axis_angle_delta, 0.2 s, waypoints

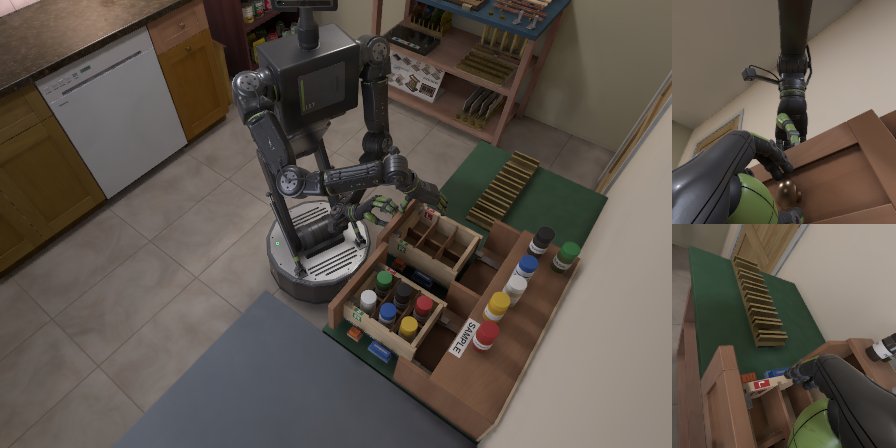R 533 98 161, 0 -1 -100, 39 92 -1, 96, tips 16 -11 122, 21 106 124, 4 106 125, -13 107 122, -28 104 102. L 478 39 88, 91 42 0, 10 -21 -97, 37, tips 15 -21 124, 23 -73 125, 6 -73 125, -10 -40 66, -22 -39 60. Base. Camera 1153 -557 1213, -53 30 -79, 50 86 -1

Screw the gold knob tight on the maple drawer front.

right position: 0.0 0.1 -0.3; rotation: 0.97 -0.23 0.02 0.6; thumb: 0.0 0.4 0.1; index: 0.0 0.0 0.0; ring: 0.0 0.0 0.0
left position: 0.1 0.0 0.0; rotation: 0.92 0.40 -0.01 1.4; gripper: 2.8; thumb: 0.0 -0.5 0.0; index: 0.0 0.4 0.0; middle: 0.0 0.5 0.0; ring: 0.0 0.0 -0.1; little: 0.1 0.0 -0.1
base: 0.0 0.0 0.0
